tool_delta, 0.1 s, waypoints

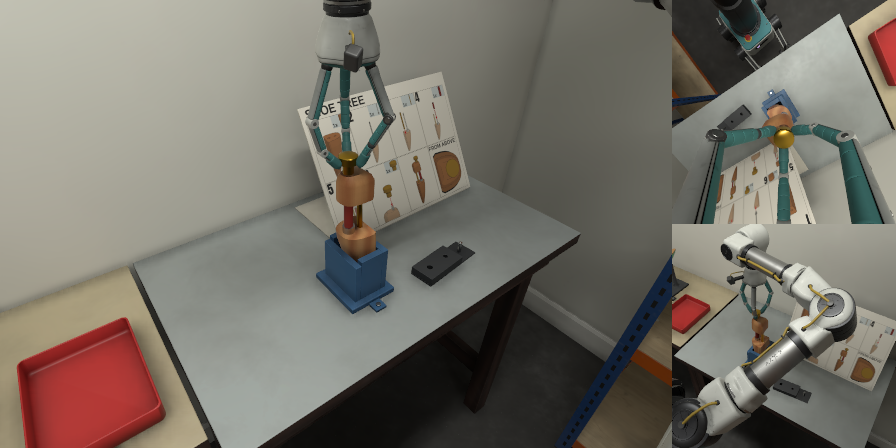R 17 299 577, 2 100 1, -90 1 45, 26, tips 0 -19 198, 16 9 199, -17 10 199. Base. Camera 577, 0 59 81, 100 1 0

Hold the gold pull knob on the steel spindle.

R500500500500500598486t500515495i478488491m520488492 B500500500
